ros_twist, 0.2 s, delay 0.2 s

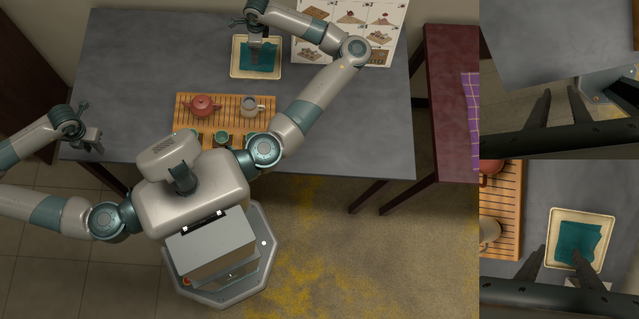R 502 -429 933, 0 0 -100, 87 -49 0, 60. L 405 249 922, 0 0 -100, -56 -83 0, 36. Base. Camera -271 -26 2264, 30 -12 -95, -43 -90 -2

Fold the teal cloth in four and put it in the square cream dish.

right_twist: {linear: {x: -0.002, y: 0.000, z: 0.002}, angular: {x: 0.00, y: 0.00, z: 0.00}}
right_gripper: {position: 0.060}
left_twist: {linear: {x: 0.000, y: 0.000, z: 0.000}, angular: {x: 0.00, y: 0.00, z: 0.00}}
left_gripper: {position: 0.036}
cmd_vel: {linear: {x: 0.000, y: 0.000}, angular: {z: 0.00}}
